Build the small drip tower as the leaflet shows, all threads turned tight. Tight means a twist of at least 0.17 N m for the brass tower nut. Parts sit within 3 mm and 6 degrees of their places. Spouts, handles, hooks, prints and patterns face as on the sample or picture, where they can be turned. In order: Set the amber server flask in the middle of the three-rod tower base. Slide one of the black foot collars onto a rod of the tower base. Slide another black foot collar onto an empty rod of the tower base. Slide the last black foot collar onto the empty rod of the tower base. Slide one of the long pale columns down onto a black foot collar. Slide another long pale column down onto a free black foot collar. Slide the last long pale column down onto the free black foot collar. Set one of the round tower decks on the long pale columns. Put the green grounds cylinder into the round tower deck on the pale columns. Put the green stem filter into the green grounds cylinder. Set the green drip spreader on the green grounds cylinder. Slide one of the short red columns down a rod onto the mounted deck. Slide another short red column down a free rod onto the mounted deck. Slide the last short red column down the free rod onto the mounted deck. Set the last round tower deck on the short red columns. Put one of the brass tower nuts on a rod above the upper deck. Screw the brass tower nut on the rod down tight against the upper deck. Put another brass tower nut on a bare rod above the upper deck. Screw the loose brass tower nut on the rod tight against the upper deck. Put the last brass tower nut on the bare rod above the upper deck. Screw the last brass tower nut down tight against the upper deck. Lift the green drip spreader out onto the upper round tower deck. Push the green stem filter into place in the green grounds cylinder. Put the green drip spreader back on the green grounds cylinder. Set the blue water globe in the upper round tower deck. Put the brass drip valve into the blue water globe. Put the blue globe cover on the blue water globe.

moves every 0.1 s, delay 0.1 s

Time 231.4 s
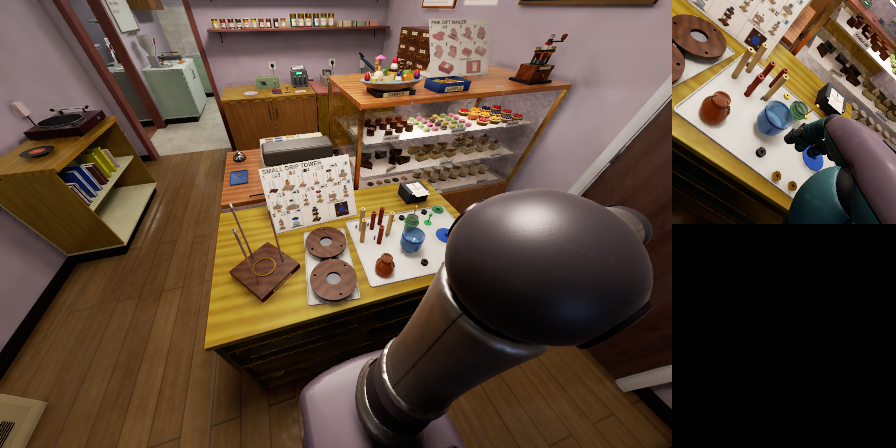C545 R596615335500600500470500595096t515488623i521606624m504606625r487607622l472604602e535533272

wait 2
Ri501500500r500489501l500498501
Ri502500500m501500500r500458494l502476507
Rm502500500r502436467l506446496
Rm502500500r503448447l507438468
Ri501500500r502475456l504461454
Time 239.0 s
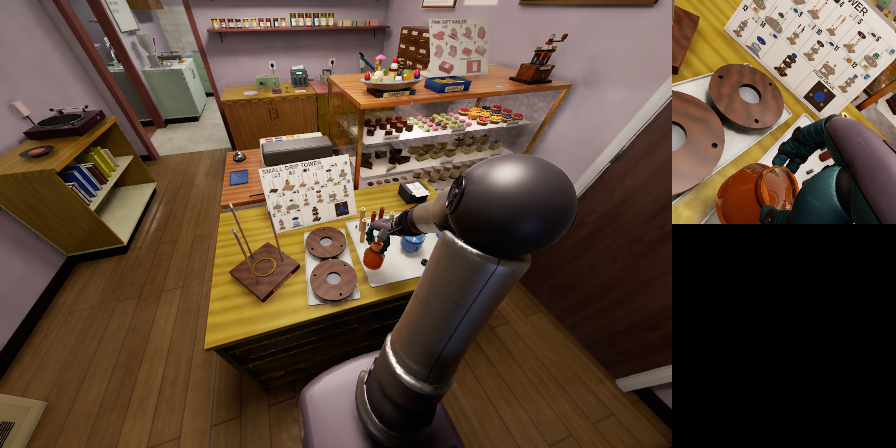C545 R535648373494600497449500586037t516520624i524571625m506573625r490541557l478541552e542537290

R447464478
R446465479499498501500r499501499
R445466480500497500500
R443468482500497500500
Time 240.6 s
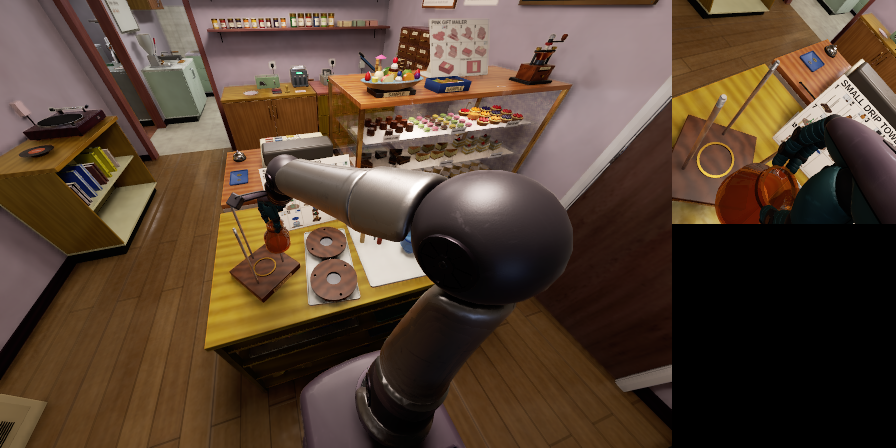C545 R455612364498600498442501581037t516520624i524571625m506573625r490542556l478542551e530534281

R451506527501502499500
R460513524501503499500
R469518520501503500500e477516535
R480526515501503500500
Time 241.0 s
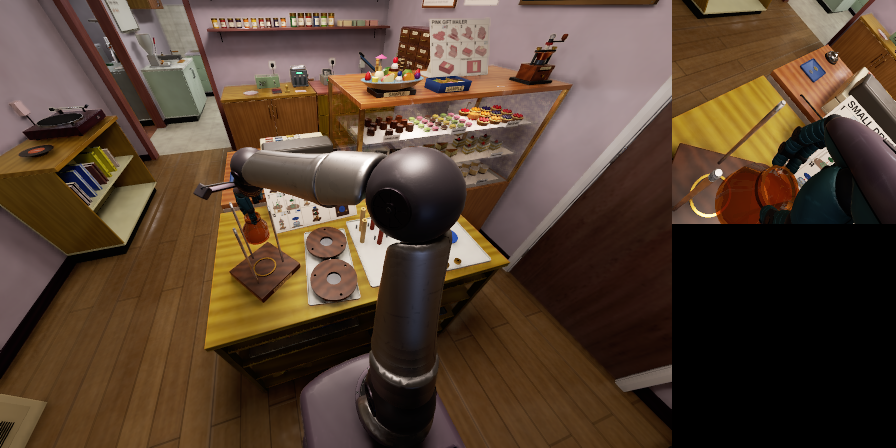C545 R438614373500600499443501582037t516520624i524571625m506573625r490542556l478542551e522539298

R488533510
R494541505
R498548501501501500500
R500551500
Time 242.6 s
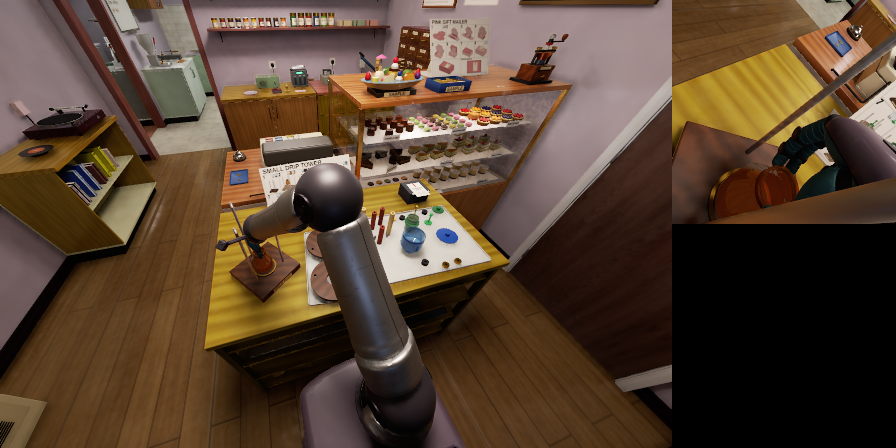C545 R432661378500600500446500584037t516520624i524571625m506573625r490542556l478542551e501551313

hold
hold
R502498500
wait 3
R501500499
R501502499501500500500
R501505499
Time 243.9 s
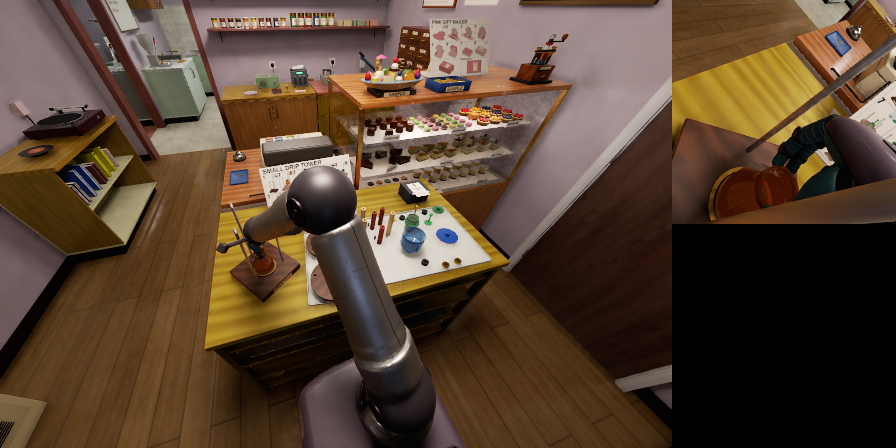C545 R432663378501600502446499584037t516520624i524571625m506573625r490542556l478542551e498552312

R501505499t501516496i499492498m500491497r500501500e496503502
Rt500506499i500497499m500497499r500501500e500502503
Rt500499500i500501500m500501500r500499500
Rt500497500i500504500m500503500r500499500
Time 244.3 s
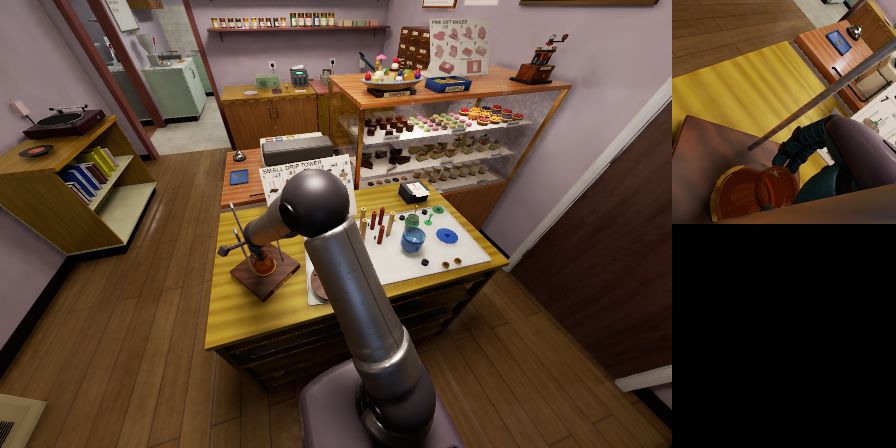C545 R432666378502600503446499584038t516519624i524571625m507573625r490543556l478542551e496553312

Rt500495500i500505500m500505500
Rt500491500i500511500m500509500r500499504l501498502
Rt500494500i500508500m500506500l501498505
Rr500499507l500499504
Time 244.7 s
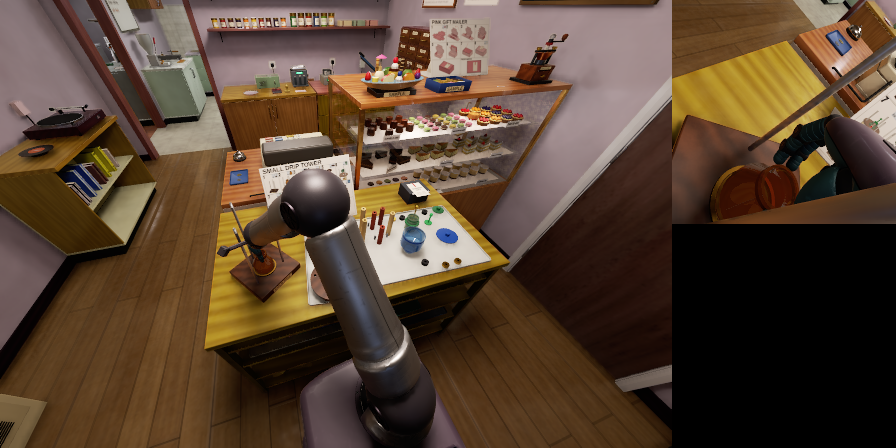C545 R432666378502600503446499584049t515514624i524577625m507579625r490541557l478541551e496553312

Rl500499503
Rr500500504
Rr500500502l500500502
Rt500501500r500500502l500500502
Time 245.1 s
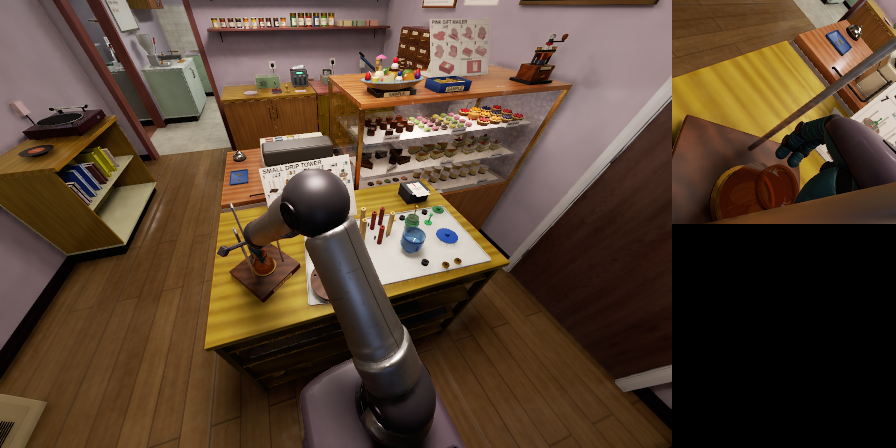C545 R432666378502600503446499584056t515511624i524582625m507583625r490540564l478539556e496553312

Rr500500502
Rl501500502
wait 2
R501494499l500500501
R502489499
R502483498500501500500
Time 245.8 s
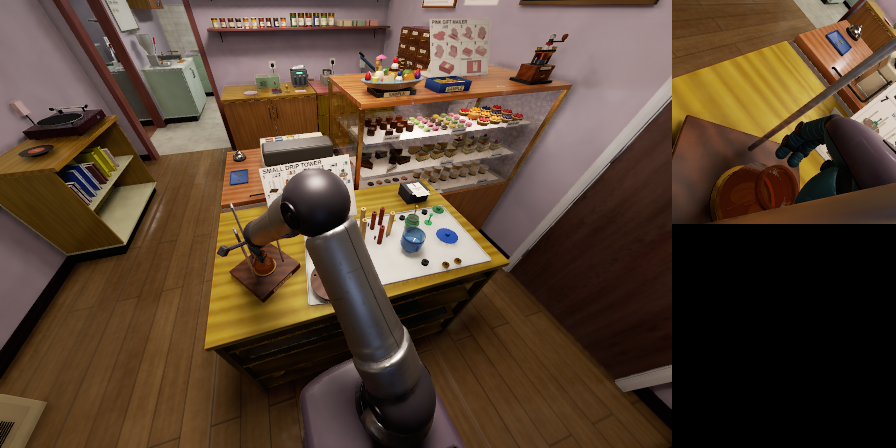C545 R432664378502600503446499584056t515512624i524582625m507583625r490540566l479539560e497552312

R503481496500502500500
R502483495500503500500
R503486495500503499500
R502491496
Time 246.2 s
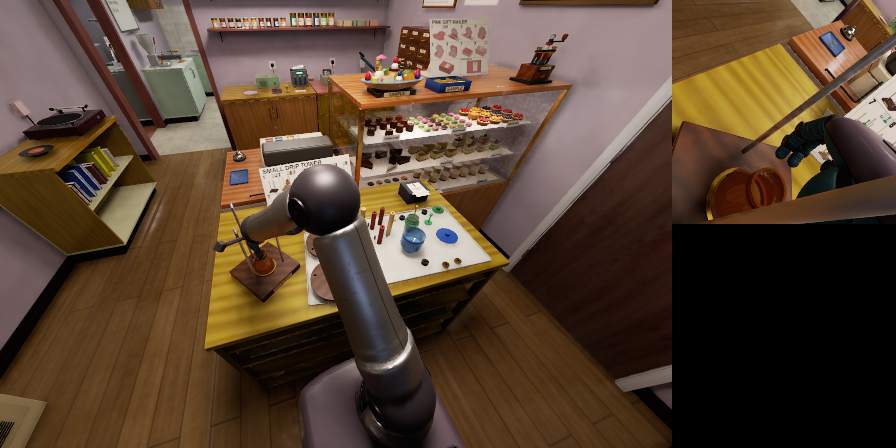C545 R432659377502600503448499586056t515512624i524582625m507583625r490540566l478539560e499550310

hold
hold
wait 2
Rt500497501i499503501m499495498
Rt499490501i496511501m498481489
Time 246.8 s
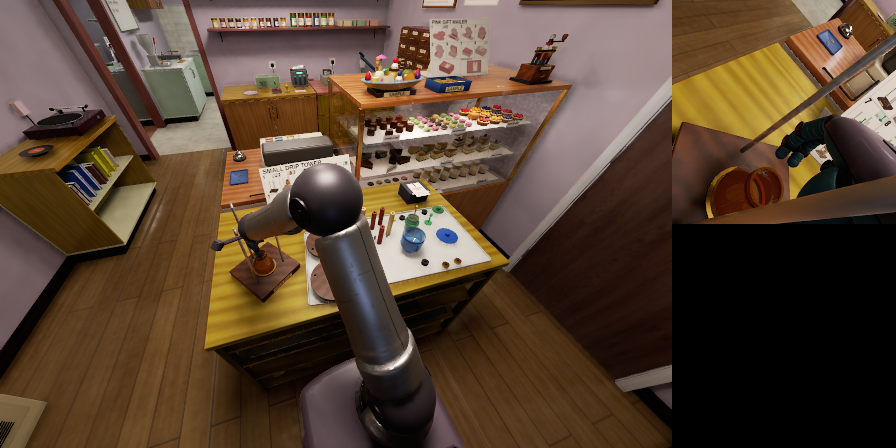C545 R432658377503600503449499586056t515512624i524582625m507583625r490540566l478539560e500549309

Rt499482500i494517500m499468472
Rt500480498i494518498m500467460
Ri494513498m503481462
Rm502493480
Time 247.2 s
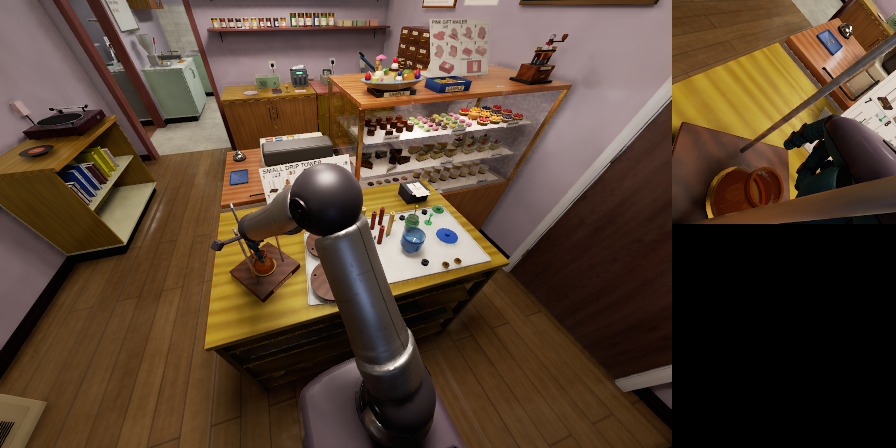C545 R432658377503600503449499586069t515491624i517604624m506545585r490540566l478539560e500549309

Rm500499490
Rm500500496
Rt500499500
hold
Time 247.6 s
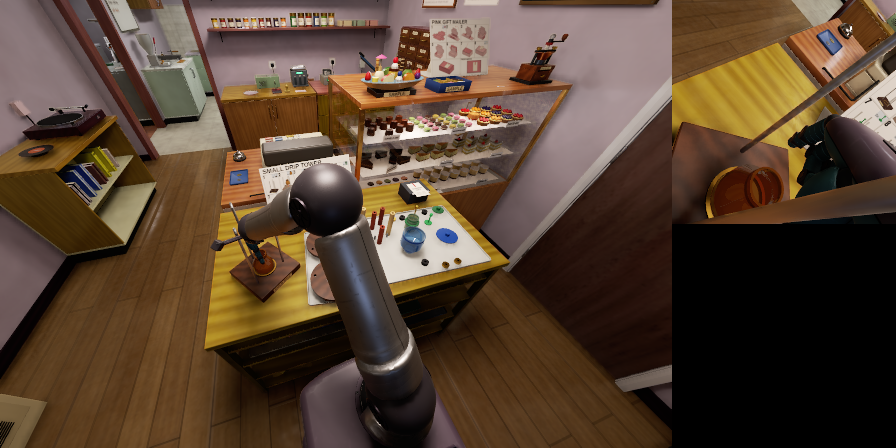C545 R432658377503600503449499586071t515488623i515604624m506544575r490540566l478539560e500549309

hold
hold
R504497496501502500500t500507501i500493501
R507494491501504500500t500512501i500488501
R513490482501508499500t500513501i500488501
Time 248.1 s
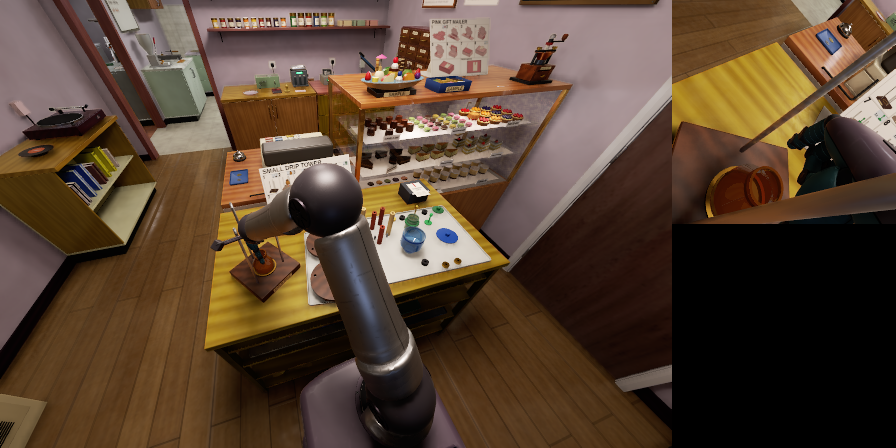C545 R433658376503600503450499587065t515491624i515600626m506544575r490540566l478539560e500549309

R520488474501511498500t500513500i500493499
R528486466501515497500t500513500i500492499
R536486461501518497500t500513500i500490500
R544487459501521497500t500513500i500488500
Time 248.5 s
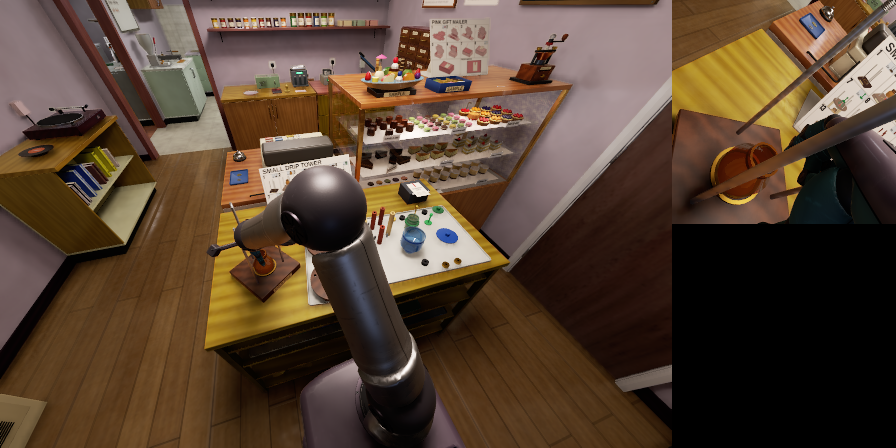C545 R441653366506600504465499594040t515510624i515585625m506544575r490540566l478539560e501543295

R550488461501523497500t500511500i500488500
R555489465500523497500t500501500i500498500
R559489471500523498500t501507499i501492499m500500498r500500498l501500499
R563490478499523498500t500502500i500496500m500499500r500499500l501500500
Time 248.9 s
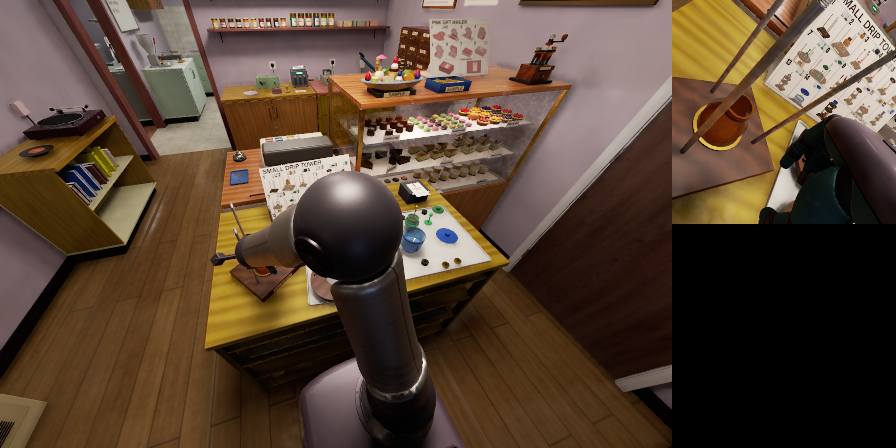C545 R458649354509600502490498600027t515518624i515576625m506544574r490540566l479539560e508537284

R566491485499523499500r500499500
R567492493499523499500t500502500i500497500r500500501
R568492499500523500500t500512498i501488498m500500498r500501498l500500498
R568493505500523500500t500504499i500495499m500501500r500501500l499500500
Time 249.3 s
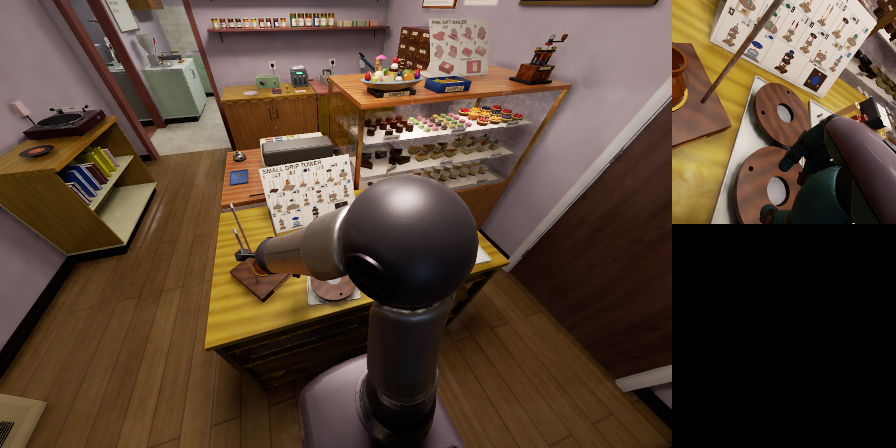C545 R477647350510600500514499599020t515522624i515571625m506543574r490540566l479539560e516535278

R567494509500523501500t499498500i499503500l500500501
R567495514500523502500r500500501l500500501
R566496516501523502500
R566497519501523503500t500498501
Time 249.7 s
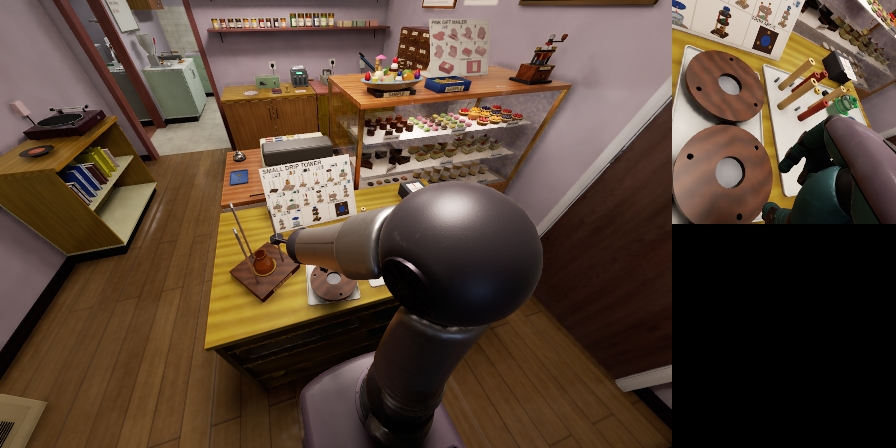C545 R500645354508600497540499592020t515523624i515571625m506544574r490540566l479539560e523533274

R566498519502522503500
R566500521503522503500
R565501521503522503500
R565503521504522504500
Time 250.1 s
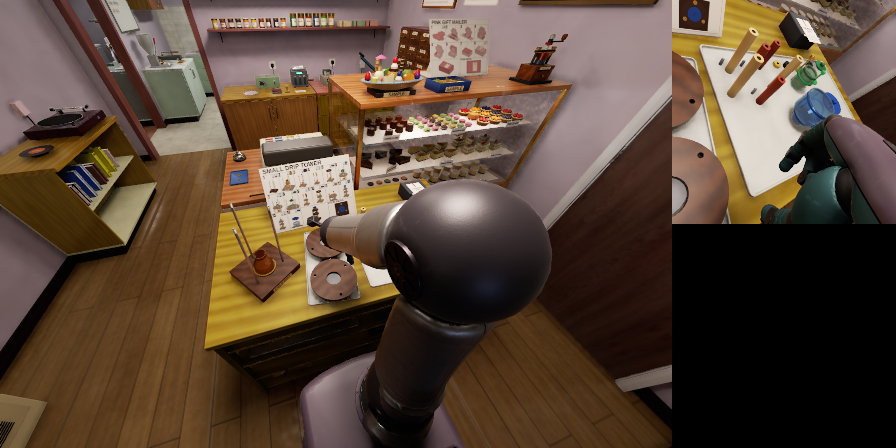C545 R521644360503600498562500578021t515521625i515572625m506544574r490540566l479539560e525533275

R565504520505522504500
R565507519506522504500
R564509518506522504500
R564511516507522504500
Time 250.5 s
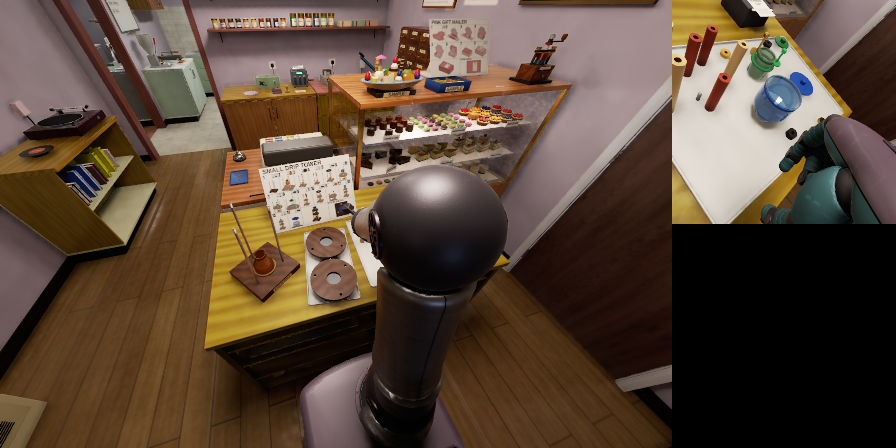C545 R545647368497600504582500557021t515521625i515572625m506544574r490540566l479539560e521535284

R563514515508522504500
R563517513509521504500
R561520512509521503500
R559524510510520503500
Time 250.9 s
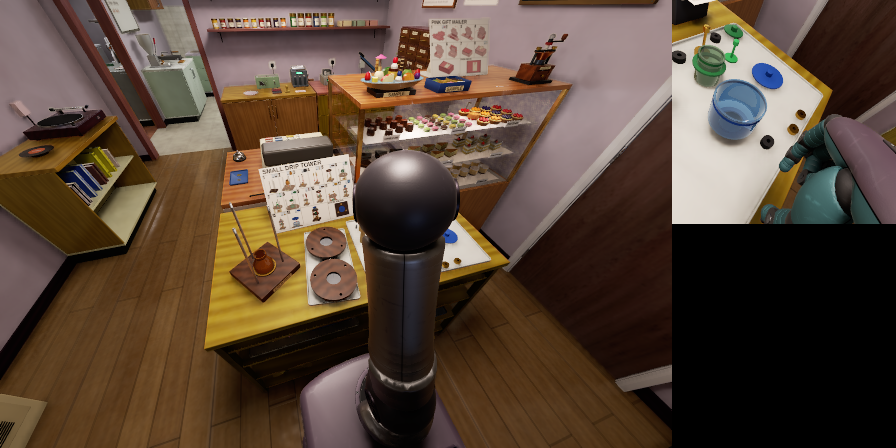C545 R564651373495599513593500537021t515521625i515572625m506544574r490540566l479539560e520537294

R556529509511520502500
R552535509512520502500
R547539509512520501500
R539541510512519501500
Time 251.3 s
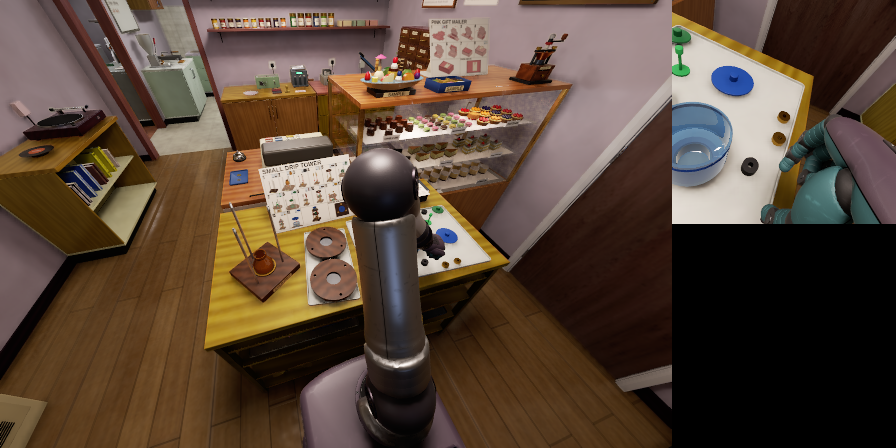C545 R582662377496596526599500515021t515521625i515572625m506544574r490540566l479539560e517545311

R530541510511517500500
R520536509510514500500
R512529507508510499500
R506517504505506499500
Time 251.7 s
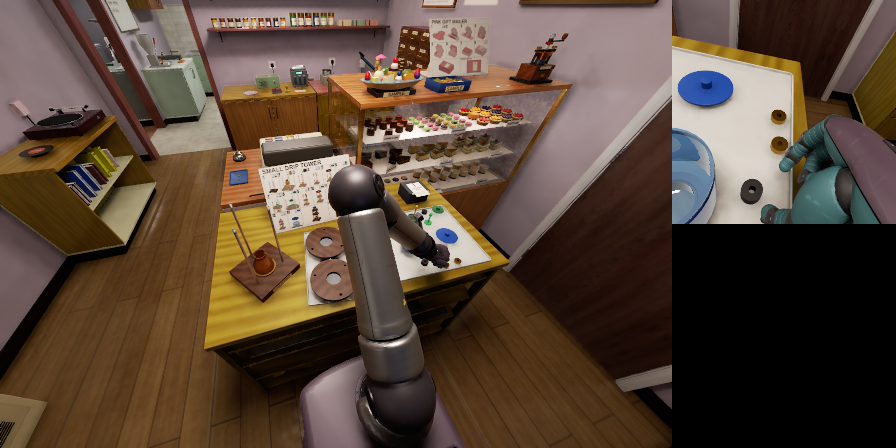C545 R593675381502593538600500495021t515521625i515572625m506544574r490540566l479539560e512562331

R502508502
R501502500
hold
hold
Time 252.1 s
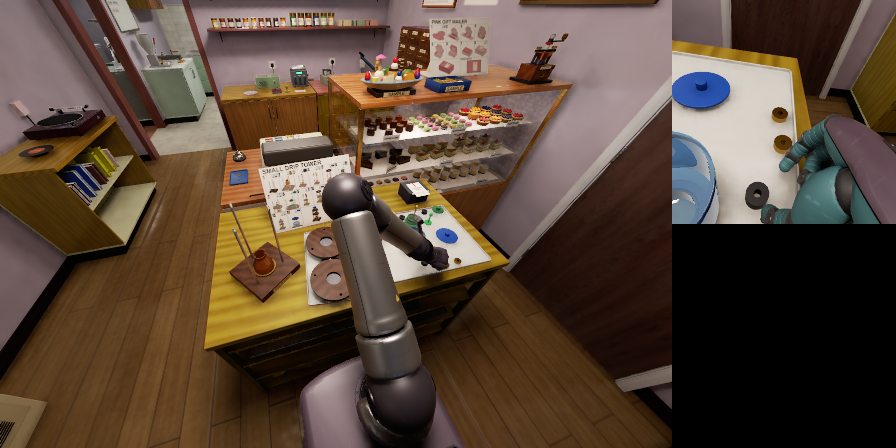C545 R594678382504591541600499492021t515521625i515572625m506544574r490540566l479539560e508569336

hold
hold
hold
R499500499
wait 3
R501504500
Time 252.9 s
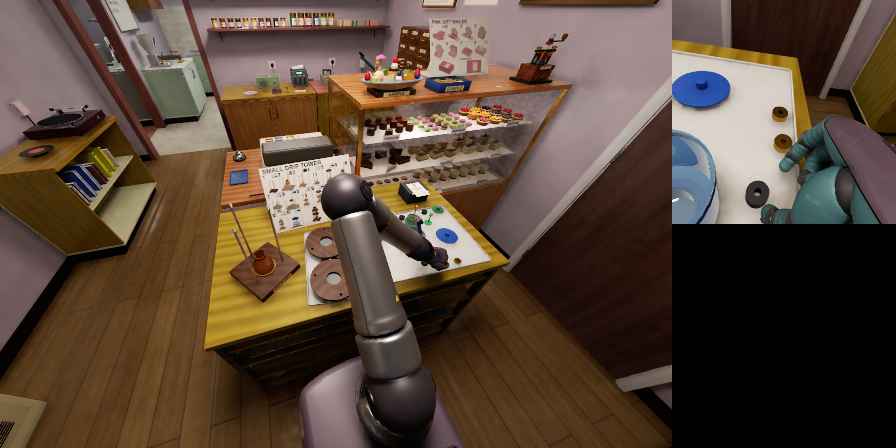C545 R593679382504591541600499492021t515521625i515572625m506544574r490540566l479539560e508569336

R502509502
R503516505500500501500
R503520508
R503521509
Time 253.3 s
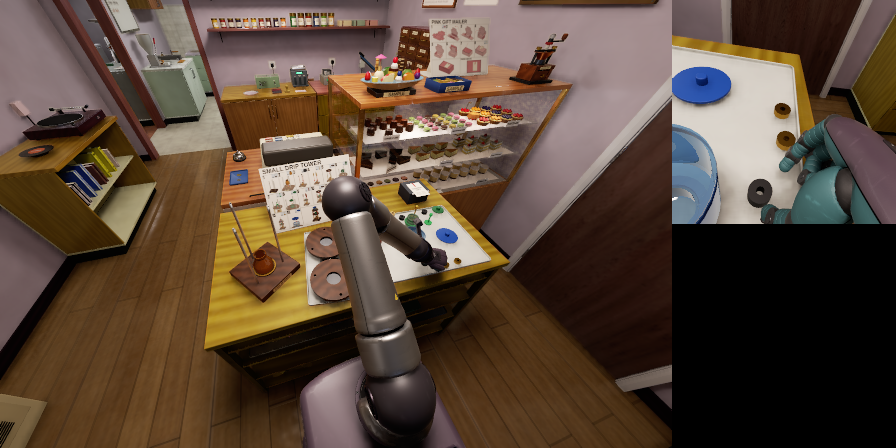C545 R594683384503591540600500492021t515521625i515572625m506544574r490540566l479539560e509573339

R502521508
R501516506
R501511503
R500505502
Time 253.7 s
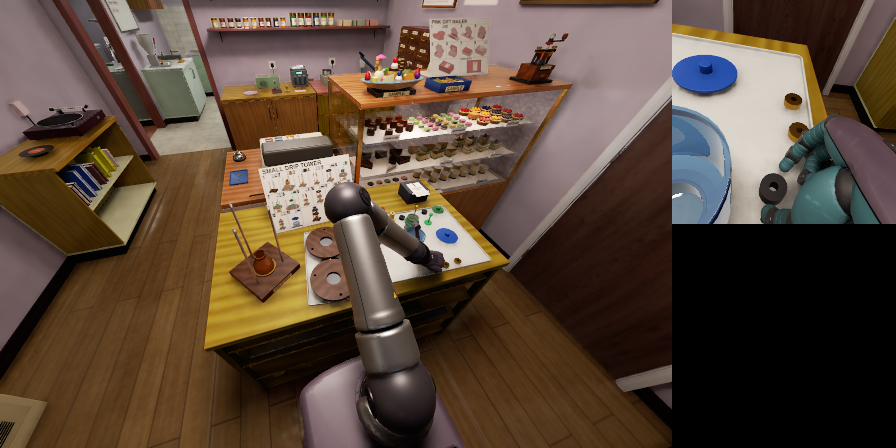C545 R594689386503591540600500492021t515521625i515572625m506544574r490540566l479539560e509578342

hold
hold
Rt500506500i500496501
hold
Rt500506500i500495500
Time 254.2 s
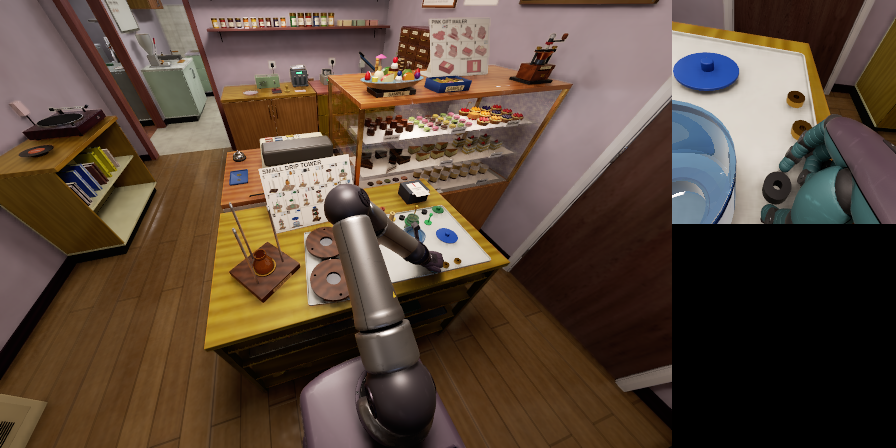C545 R594690386503591541600500492020t515522625i515571625m506544574r490540566l479539560e509580343

Rt500505500i500493500
Rt500505500i500493500
Rt501504499i501494499
Rt501511496i502489496m500500497r500500498l500500498
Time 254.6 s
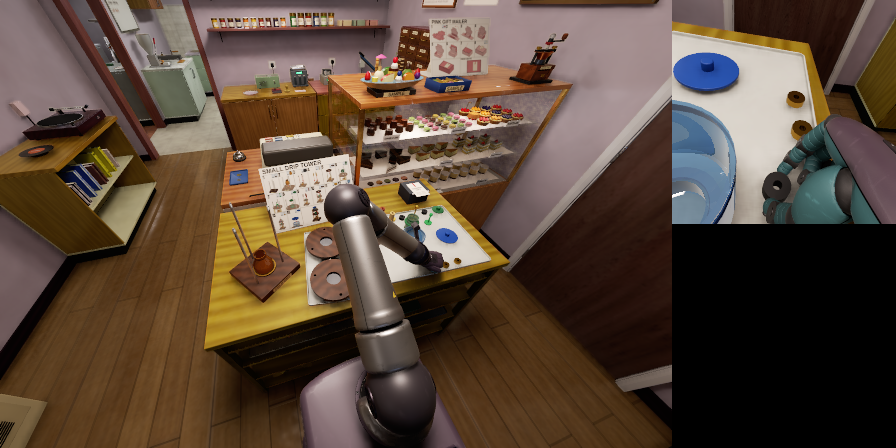C545 R594690386503591541600500492013t515527625i515567626m506544574r490540566l479539560e509580343

Rt502518494i503483494r500500497l501500497
R501499499m500500497
R500494499t501518495i502483495m500500497r500500497l501501497
R499488498501500500500m500500497r500500497
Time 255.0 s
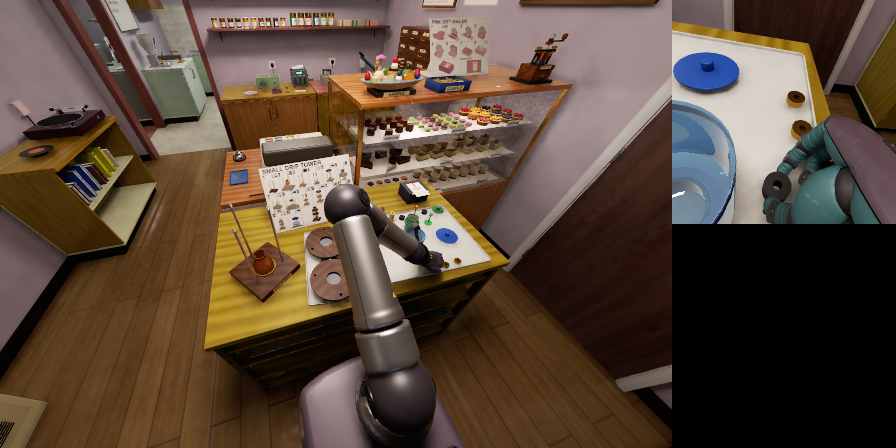C545 R594690386503591541600500492011t515528624i515565625m507544572r490540563l479539557e509580343

R494478495502499500500m500500497l500500498
R489470491503498500500m500500497r500500497l500500498
R479462486504496500500
R470458482504495500500m500500497r500501497l500501498
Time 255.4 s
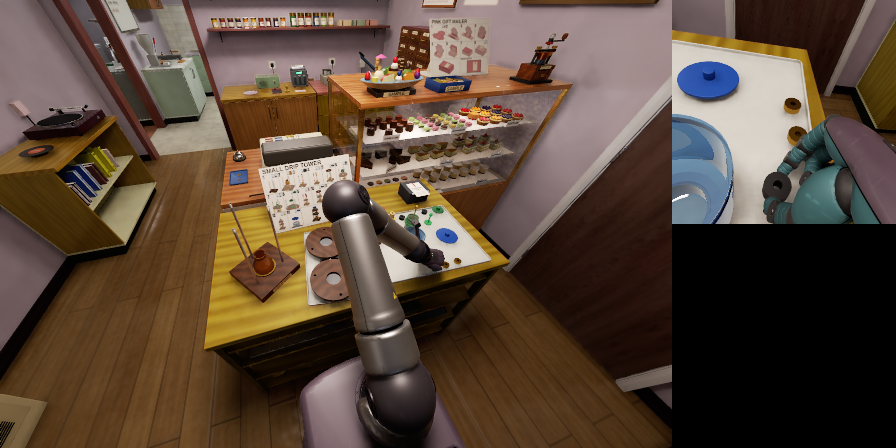C545 R593684385503591542600500493011t515528624i515565625m507544568r490540560l479540554e507575339

R461456478505495500500
R455456477505495500500m500500497r500501498l500501498
R451457477504494500500
R449458479503494500500
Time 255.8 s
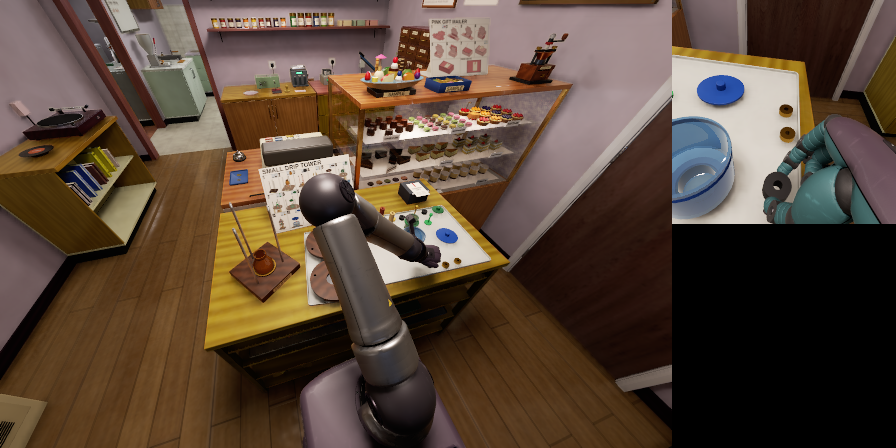C545 R581669379501588547600500498011t515528624i515565625m507544565r490541558l478541552e497563325

R447459480502494500500m500501499r499501499l500501499
R445460482501494500500e484468424
R444462484501495500500e494469421
R444463485500495500500e504472422
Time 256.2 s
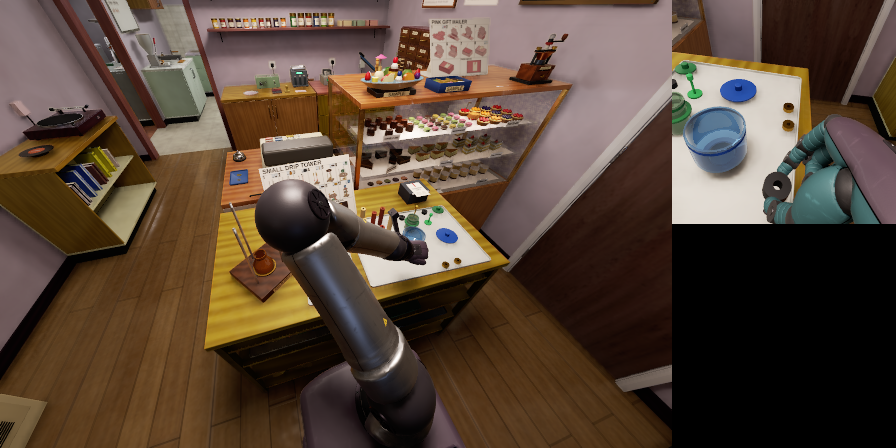C545 R563655373497587549600500505012t515528624i515565625m507545563r490542556l478542551e488552302

R443464487500495500500e513475425
R442464488499494501500e521479430
R441464490498494501500e526483438
R441465491498494500500e528487447
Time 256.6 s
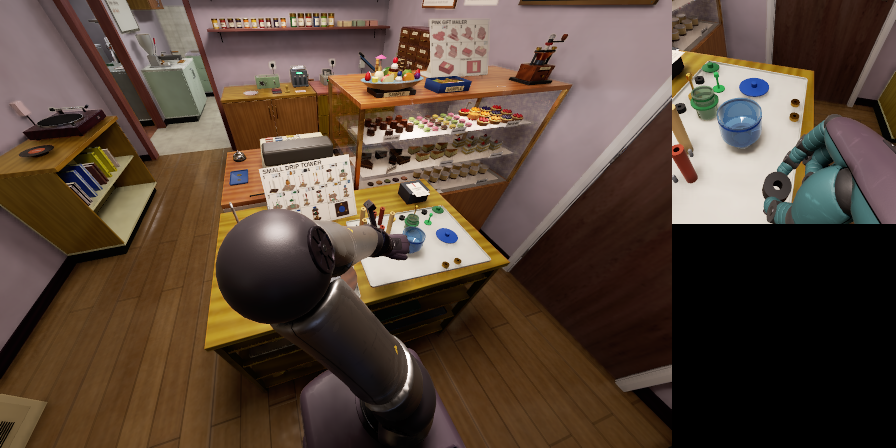C545 R544642368495587549599500511012t515528624i515565625m507545563r490542556l478542551e491543276

R440465493498494500500
R439466493498494500500
R438466495497493500500
R438467495497493500500e514497482
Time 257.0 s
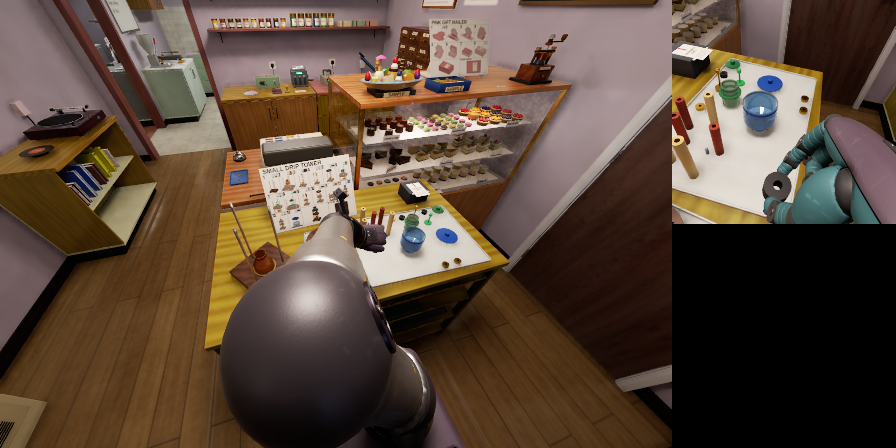C545 R523631365492588547598500518012t515528624i515565625m507545563r490542556l478542551e500539260

R438467496497493499500e510498489
R438468496497493499500e505499494
R437469497497492499500e499501498
R437470498497492500500e494502500
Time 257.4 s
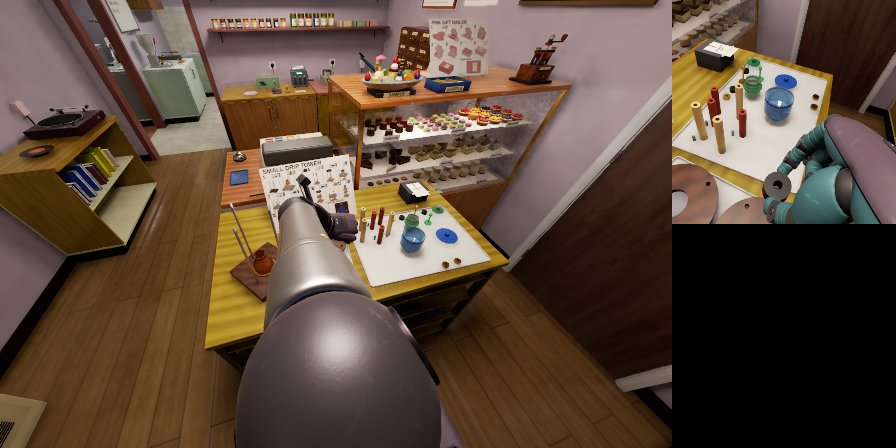C545 R502620364489590543597500525012t515528624i515565625m507545563r490542556l478542551e503538255

R437471498498492500500e489504501
R437472498498491500500
R436474497498491500500
R436475497498490500500
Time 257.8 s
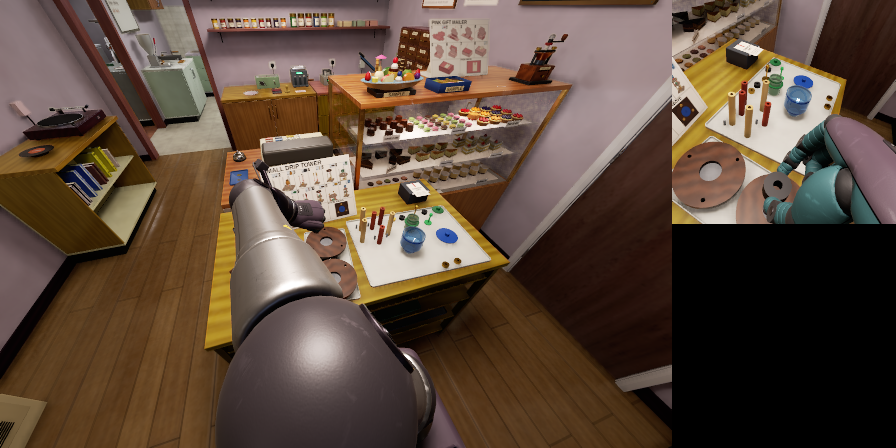C545 R480610363486591539594500534012t515528624i515565625m507545563r490542556l478542551e500539255

R435477497499490500500
R435480498499489500500
R435485497500489500500
R437490497500489500500
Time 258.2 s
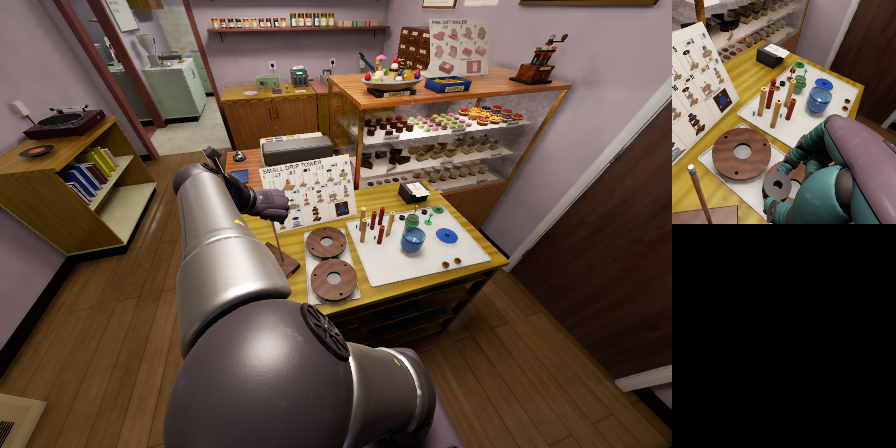C545 R458602362482592536589500545012t515528624i515565625m507545563r490542556l478542551e492543256

R443499496500489501500
R451507496501490501500
R465515497501491502500
R477519498501493501500
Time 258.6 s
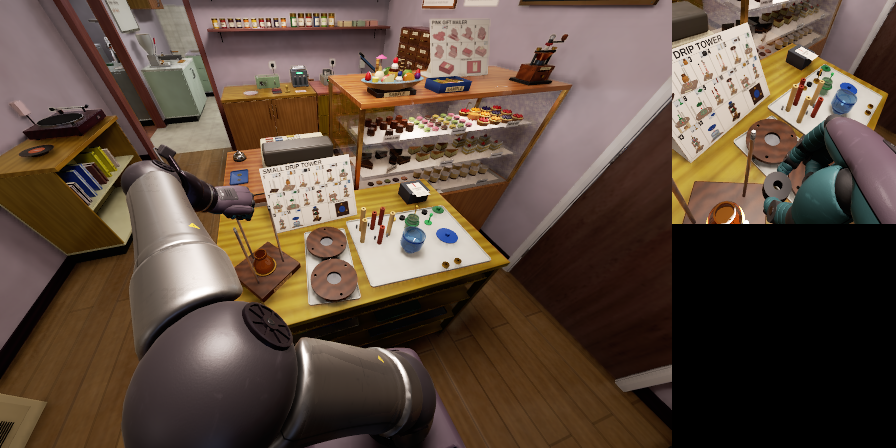C545 R437601361478592533583500556012t515528624i515565625m507545563r490542556l478542551e483547258

R489518498
R496514499
R500508499
hold
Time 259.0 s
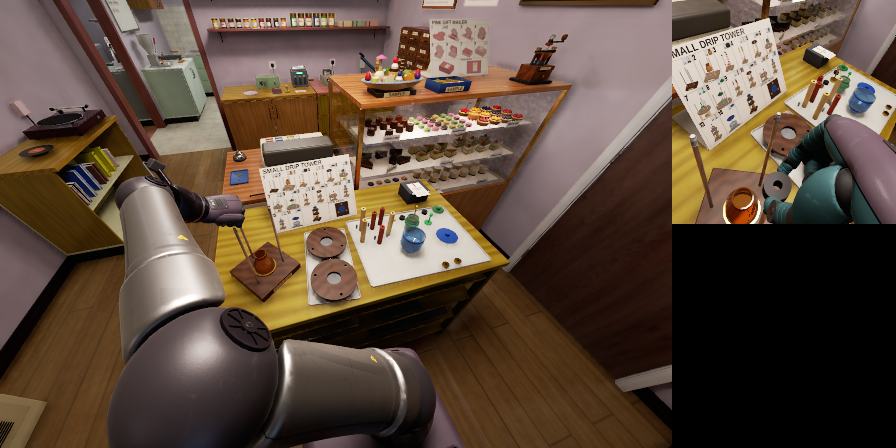C545 R431607361476591532580500560012t515528624i515565625m507545563r490542556l478542551e480550258

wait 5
R502499500
hold
hold
R502500500
R502502500
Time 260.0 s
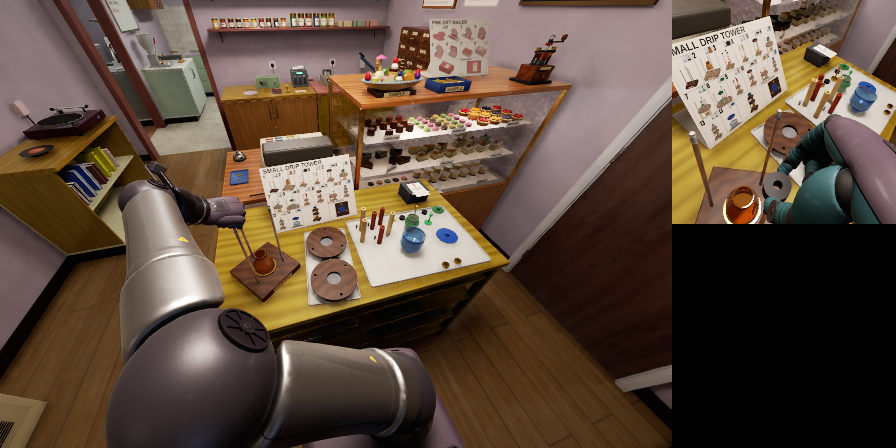C545 R431608361476591532580500561012t515528624i515565625m507545563r490542556l478542551e480550258

R502505500499499501500
R502508499
R502511499
R503515499499500500500
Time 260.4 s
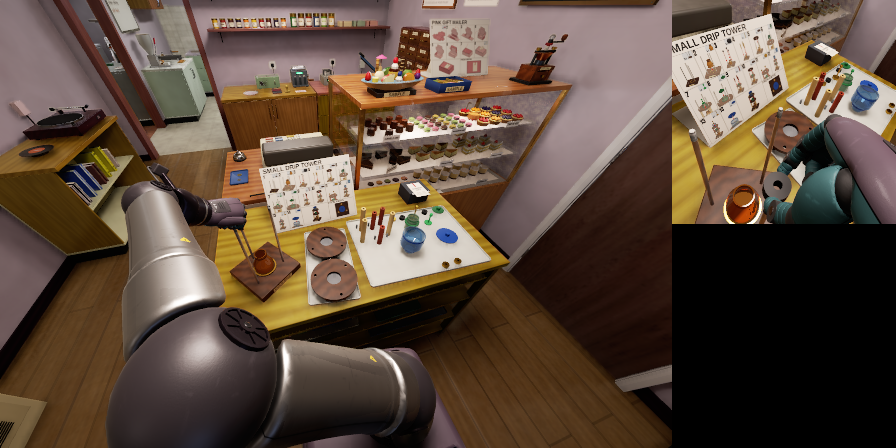C545 R431609361475592531579501561012t515528624i515565625m507545563r490542556l478542551e480550258

R502523500
R502530500
R501540500
R501547499
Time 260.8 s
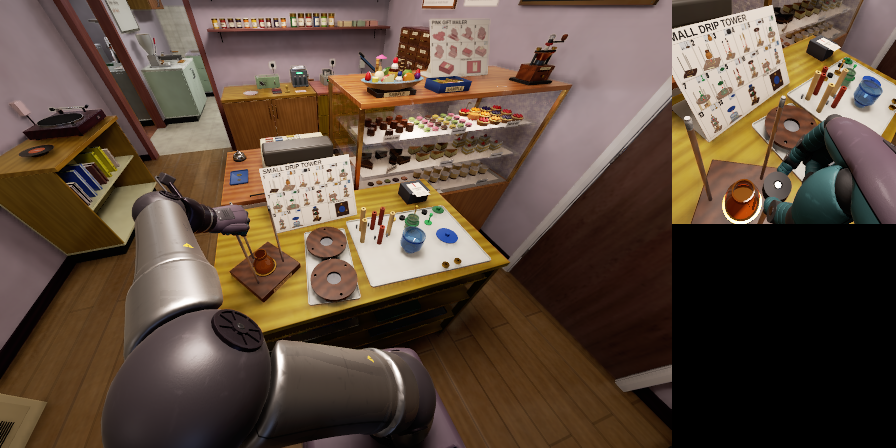C545 R431616361475592531579501561012t515528624i515565625m507545563r490542556l478542551e478551258

R502553499
R502555500
R502556499
R502556499
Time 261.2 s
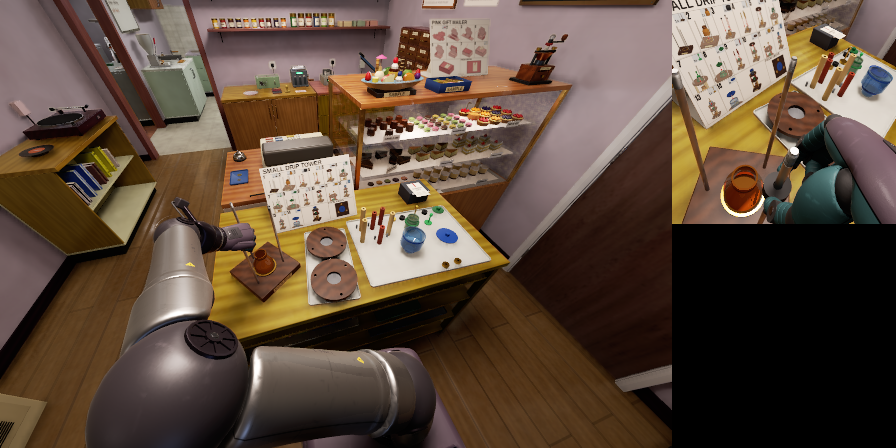C545 R431634361475592531579501561012t515528624i515565625m507545563r490542556l478542551e472556258

R501555499
R501556499
R501555500
R502556499
